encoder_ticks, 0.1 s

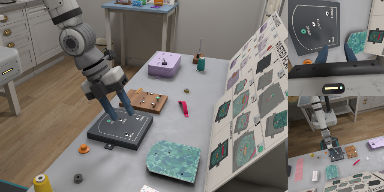R joints -4 38 119 -1 -5 92, 620 35 93, 47 3 -88, 88 3 47, 44. Torso joints 612. Camera 845 -495 472, -25 83 -49, 95 30 2
2007,2479,3402,2040,1989,3095,44,612

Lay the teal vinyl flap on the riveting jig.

2038,2534,3422,2048,1739,3085,44,612
